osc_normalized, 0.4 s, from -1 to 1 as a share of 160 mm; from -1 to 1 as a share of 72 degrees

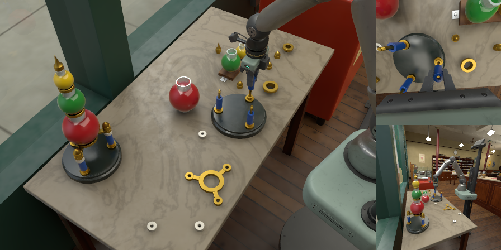R 499 7 126, 0 0 -100, 25 -97 0, 20. Base. Camera -106 814 1085, 49 -41 -77, -67 -74 -3

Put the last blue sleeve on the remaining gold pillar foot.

[-0.001, -0.002, -0.209, 0.000, 0.000, 0.000, 0.99, 0.000, 0.000, 0.000]
